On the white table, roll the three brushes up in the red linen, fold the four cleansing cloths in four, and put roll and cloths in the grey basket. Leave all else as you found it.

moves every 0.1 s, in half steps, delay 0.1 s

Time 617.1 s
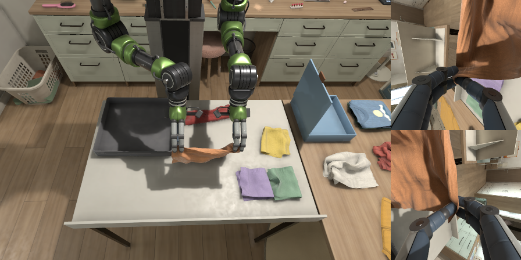C556 R494664336502555417501417445000t500494646i512504647m488506648e430622432 L545664337502555417499583555000t500505645i512496647m488496647e542619460

R498528448507500501500 L501526447508500499500
R500530449507500501500 L503530448508500499500
R500530449508500499500 L501532450510500500500
R499534450510500500500 L501534450510500500500
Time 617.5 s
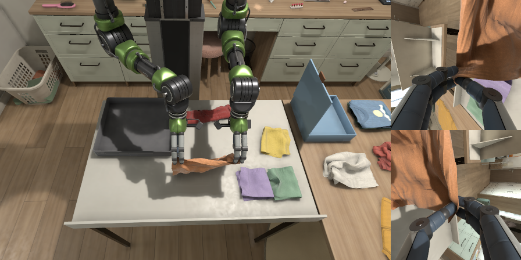C556 R494668327502559419502419441000t500494646i512504647m488506648e436622426 L545668329502559419499581559000t500505645i512495647m488496647e542621450

R497536452510500500500 L503534451
R499536453508500499500 L502536453508498499500
R499538456508500499500 L502536456508498499500
R500538459507500501500 L501536457508500499500
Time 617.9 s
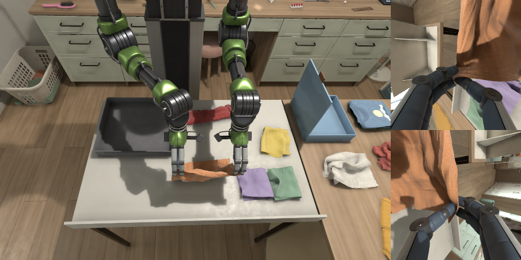C556 R494674319502563422502422437000t500494646i512504647m488506648e440622419 L546674321502563422499578563000t500505645i512495647m488496647e543622439

R499536463507500501500 L501534463507500501500
R497530472 L502528471506500499500
R498522480 L501520480504500501500
R499512489503498500500 L502510488503500500500
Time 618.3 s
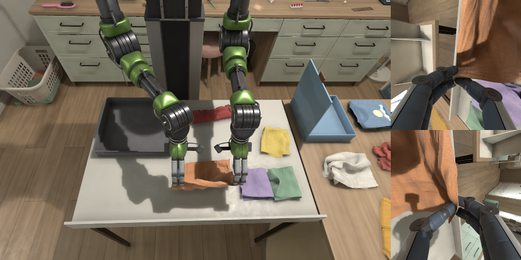C556 R495680313502566425502425434000t500494646i512504647m488506648e444620413 L546680314502566425498575566000t500505645i512495647m488496647e543623431

hold
hold
hold
hold
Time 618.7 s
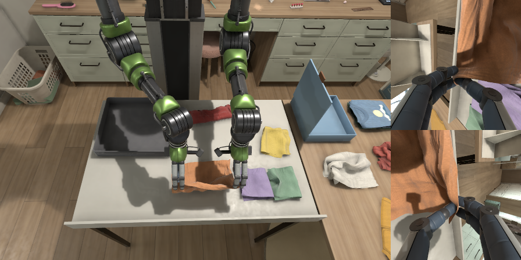C556 R495682311502567426502426433000t500494646i512504647m488506648e445620411 L546682313502567426498574567000t500505645i512495647m488496647e543622428

R496502505 L498504509
R495508509503502500500 L498508516503500500500
R494514518506502499500 L495516529506500499500
R493520525507502501500 L496518537508498499500
R494524531507500501500 L494522543508498499500
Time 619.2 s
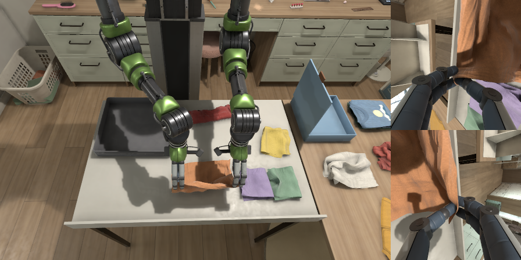C556 R494683313502568427502427432000t500494646i512504647m488506648e445620412 L545683315502568427498573568000t500505645i512495647m488496647e543623430

R494524533507500501500 L495522545508500499500
R493524535507500498500 L494522546507500501500
R494524536507500498500 L495522547507500501500
R494524536506500499500 L495522547507500501500
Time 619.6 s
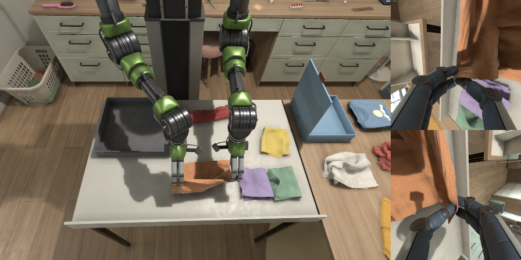C556 R494687318502571430502430429000t500494646i512504647m488506648e443621414 L545687322502571430498570571000t500505645i512495647m488496647e543623435

R495524539507500501500 L494524546507500501500
R495526539507500501500 L494526546507500501500
R495526539508500499500 L494526543507500501500
R494528536508500499500 L495528542508500499500
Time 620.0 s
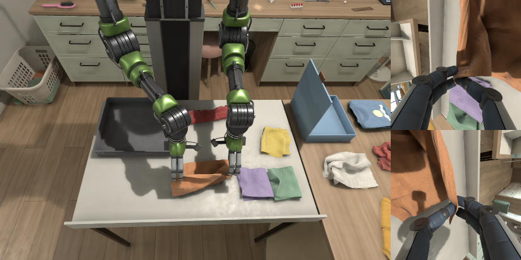C556 R493691323502574432502432426000t500494646i512504647m488506648e442621416 L544691329502574433498567574000t500505645i512495647m488496647e543622438

R494530536508500499500 L496530540508500499500
R493532535510500500500 L495532539508500499500
R494534533510500500500 L495534539510500500500
R495534532510500500500 L496536537510500500500
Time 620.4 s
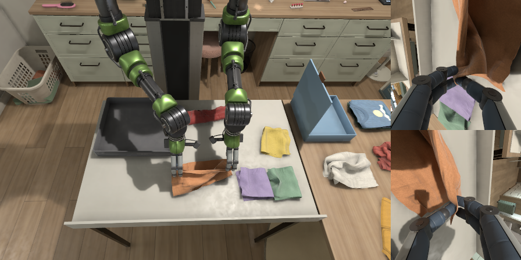C556 R492696329502577436502436423000t500494646i512504647m488506648e441621418 L543696335502577436498564577000t500505645i512495647m488496647e543622442

R496536530512500502500 L497536536513500500500
R498534529513500500500 L498534532513500500500
R499532524513500500500 L499530527513500500500
R498526519510500500500 L498526522510500500500
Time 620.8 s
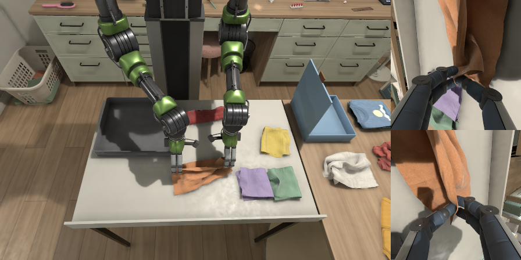C556 R492702334501581441502441419000t500494646i512505647m488506648e441621418 L543702341502581441498559581000t500505645i512495647m488496647e543622443

R497520513507500501500 L499518517508500499500
L498510512
R498504506503500500500
hold
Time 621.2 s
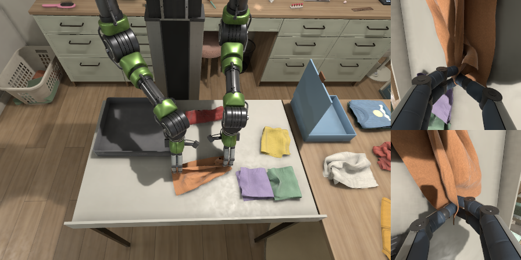C556 R492706336501583445502445417000t500494646i512505647m488506648e442621417 L542706344502584445498555584000t500505645i512495647m488496647e543622442

hold
hold
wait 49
R498488499497500500500 L501490498497500500500
R498476496494500501500 L501478496494500501500
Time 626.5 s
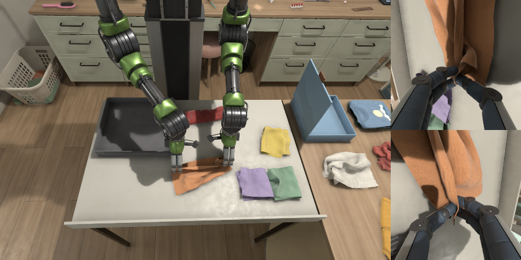C556 R492706336501584445502445416000t500494646i512505647m488506648e442621417 L542706344502584446498554584000t500505645i512495647m488496647e543622442

R499460492493500499500 L502462488492500501500
R500450487490498500500 L501452483490500500500
R501444483490498500500 L501444476490500500500
R502444478489498501500 L503444474490500500500
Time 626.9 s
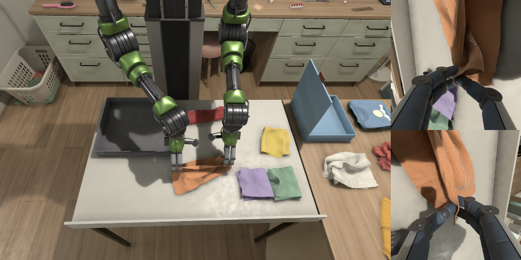C556 R492701335502582443502443418000t500494646i512505647m488506648e441622419 L542701342501582443498558582000t500505645i512495647m488496647e543622443

R501444476490500500500 L502444471490500500500
R501446476490500500500 L502446468490500500500
R501446476490500500500 L505446465490498500500
R500448474490500500500 L504448463490498500500
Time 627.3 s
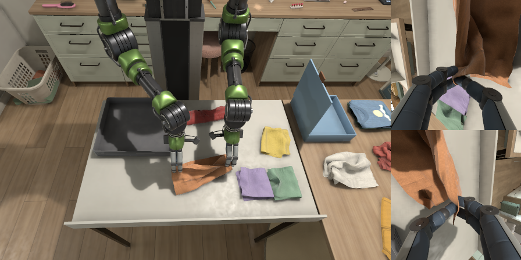C556 R492691330502578438502438422000t500494646i512504647m488506648e440622419 L543691337501578438498562578000t500505645i512495647m488496647e543622443

R501450473492500501500 L505450461
R502454468493500499500 L504454457493500499500
R503462464494500501500 L503462454
R502470458 L504470447496500499500
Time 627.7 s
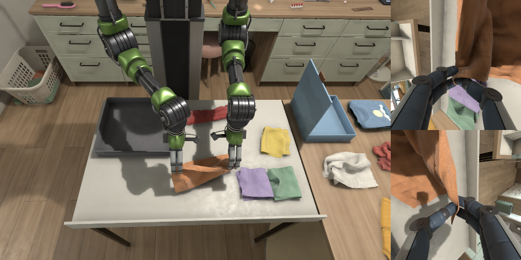C556 R493684326502576435502435424000t500494646i512504647m488506648e441622419 L544684331502576435497565576000t500505645i512495647m488496647e543622440

R502478456 L505478443
R502484453500500500500 L506484441500500500500
R503488451503500500500 L504488440503500500500
R501492450 L504492440
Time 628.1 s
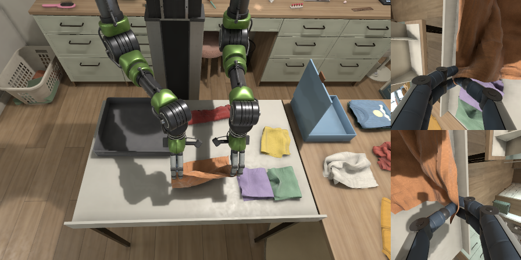C556 R493680319502575433502433425000t500494646i512504647m488506648e443621414 L544680322502575434497566575000t500505645i512495647m488496647e543623432

R502496453506500499500 L503496438506500499500
R500502454507500501500 L503502438508500499500
R500514459513500500500 L502512443513500500500
R499528463514500501500 L503526448516500500500
